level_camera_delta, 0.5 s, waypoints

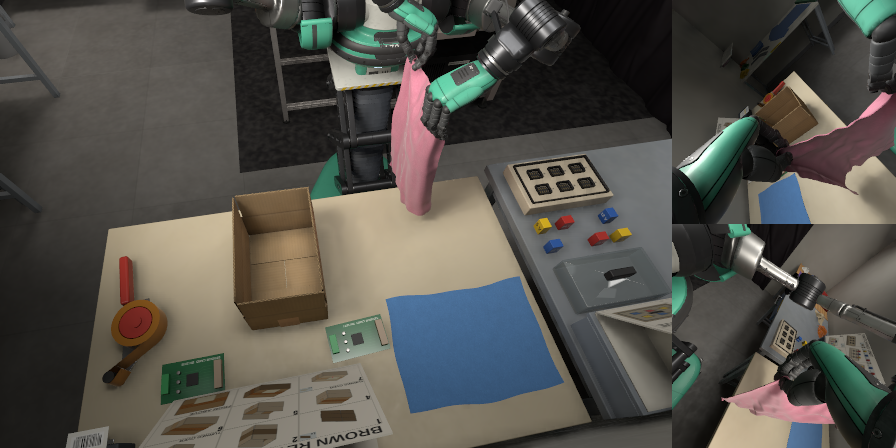R 165 514 722, 2 99 -11, 100 -1 8, 0, tips 14 51 120, 23 54 125, 4 56 126, -12 50 122, -28 52 110. L 199 523 533, 1 100 -5, 99 0 17, 0, tips 19 -49 121, 22 -60 127, 4 -48 121, -12 -49 121, -27 -52 109. Base. Camera 1711, 0 86 51, 100 0 0

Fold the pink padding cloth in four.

R504500500500500500500t506525484i496482491m500490495r500501500l500501500 L504500500500500500500t501473483i497527488m501501499r500500500l500499500 B501500500
